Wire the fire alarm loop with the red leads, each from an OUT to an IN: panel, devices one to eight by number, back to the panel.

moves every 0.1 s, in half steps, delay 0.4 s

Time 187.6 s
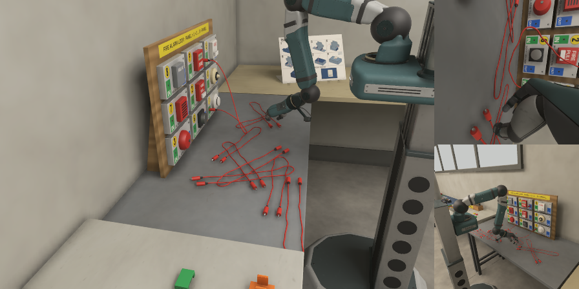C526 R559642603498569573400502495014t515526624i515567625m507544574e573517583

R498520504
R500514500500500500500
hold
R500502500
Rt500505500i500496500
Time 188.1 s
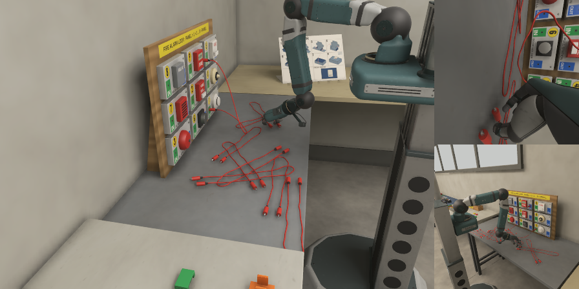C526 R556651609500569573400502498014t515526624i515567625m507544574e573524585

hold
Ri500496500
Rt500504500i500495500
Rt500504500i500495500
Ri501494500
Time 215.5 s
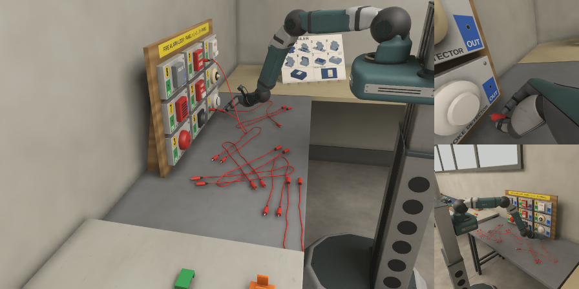C526 R506645649419559504507503600002t515533624i516558625m507544564e576537589

R503484521482512498500
R482490519490504498500
R468496516
R476500509499498499500
hold
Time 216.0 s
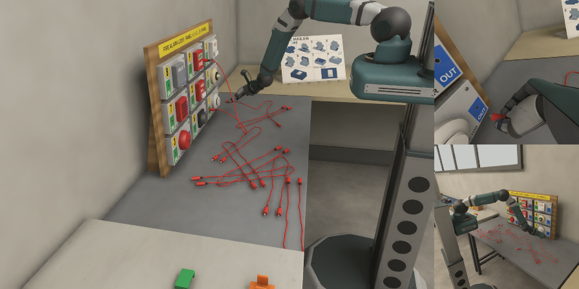C526 R513636654420560503522525594003t515533624i516558626m507545564e579523591

hold
hold
hold
R493500501491506502500
R483500502483512505500
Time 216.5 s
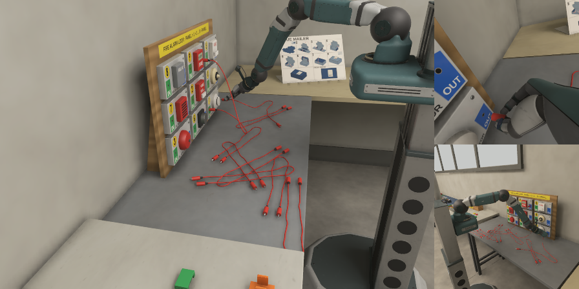C526 R509634657421561501523529593003t515533624i516558626m507545564e579524591

R481500503
R484500504496502501500
R489500502
R493500501
R497500500501502504500
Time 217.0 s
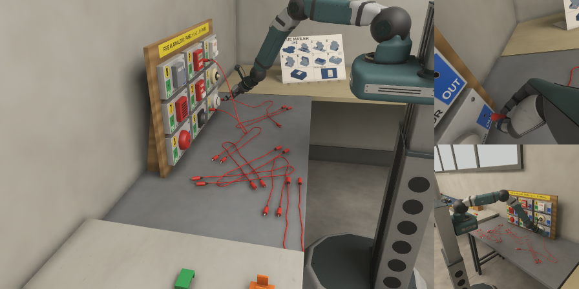C526 R507634657419559500526536590003t515533624i516558626m507545564e578525590

R499502499504502507500
R497502500510496502500t501507498
R496498504513490496500t501505498i500495498
R496494504502492490500t502507498i501494498
R494494503486498485500t502508498i501492497m500500499
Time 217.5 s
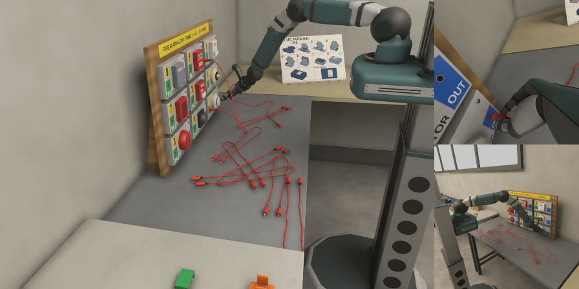C526 R504634658418558501527538589003t515534624i516558626m507545564e577526590

R494498503480508493500t502509498i502491497
R496500501483514502500t502510497i502489496
R497504497493512510500t502512496i502488496m500500499
R497506497505508514500
R499506499516498512500t503512496
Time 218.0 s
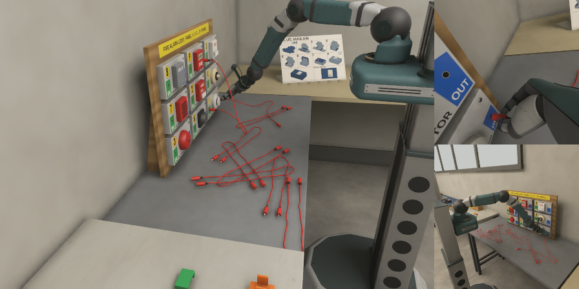C526 R504634658421562498525535590002t515534624i516558625m507545564e578526590

R496502501522490504500
R494498503513488493500
R493496504499492487500
R494496503492500494500
R494500500490506501500
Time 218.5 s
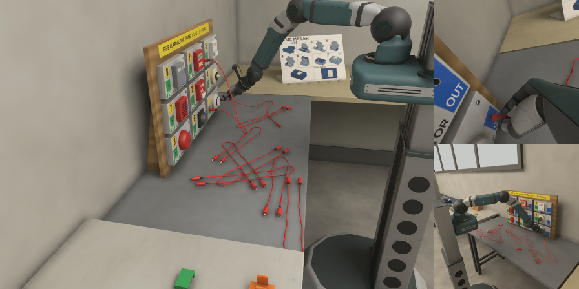C526 R504635658417555502528539588001t515535624i516558625m507545563e577527590

hold
hold
hold
R496500501t501505499i501493498
R499500501t500501500i500499500
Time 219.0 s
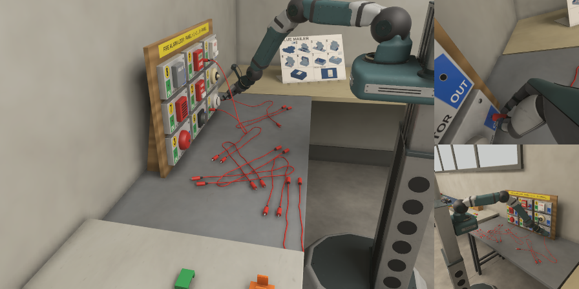C526 R504634658419559499527537589001t515535623i516558625m507545563e577527590

Rt500498500i500502500
Rt500496500i499504500
R504506496500502503500i499505500m500500501
R512510495m500501504
R516508494501504504500m500500505
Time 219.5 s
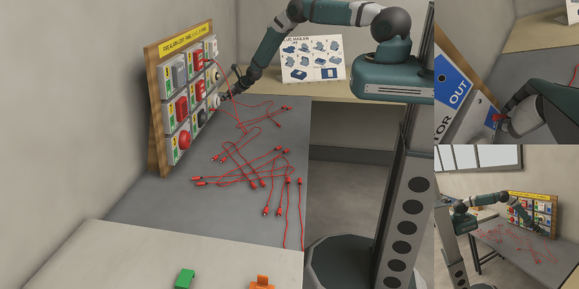C526 R504634658419559500527538589003t514534624i516559626m507545563e577527590

R517506492503504506500t501499501i500501500m500499508
R513504496
R509502498m499500502
Rm499500502
R500500500
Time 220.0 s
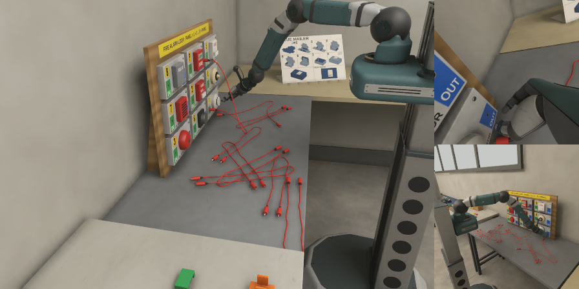C526 R505636657418557501528538588009t514531624i515564626m507545566e577527590

Rm500499503
Rm500500502
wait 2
R506504489510494499500t500498500i500501500
R512508478520488498500t500497500i500503500
R514510474523486498500
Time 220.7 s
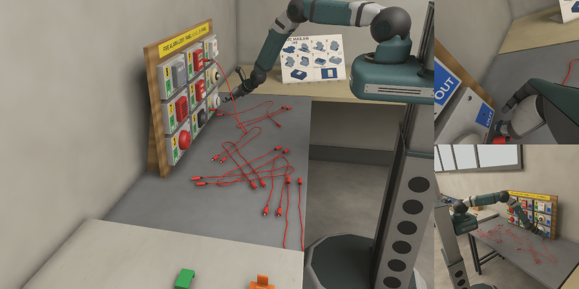C526 R507637657417556503528538588009t515530625i515564626m506544574e578527591

R512510475524486497500
R511516476524486497500
R511520479524486497500
R509526481524488497500
R508526482521490497500
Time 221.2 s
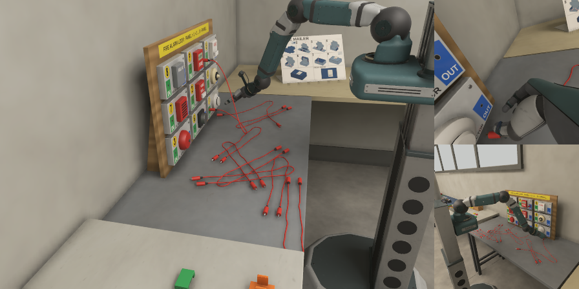C526 R510638652418557503520525595013t515527625i515566626m506544574e578527590

R505518487513494499500
R502506496504498499500
hold
hold
hold
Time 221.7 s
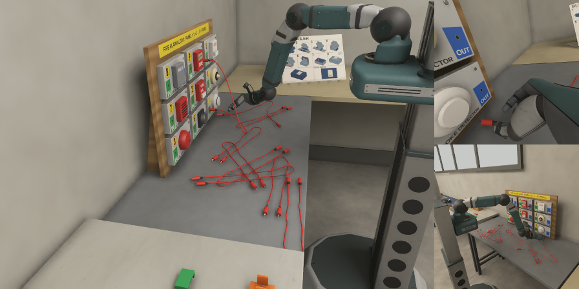C526 R513644647419558506510503599014t515527625i515567626m506544574e577533590

R478508506500498500500
R460514512500496500500
R456518514
R461518514500498500500
R473522509500498500500
R486522505
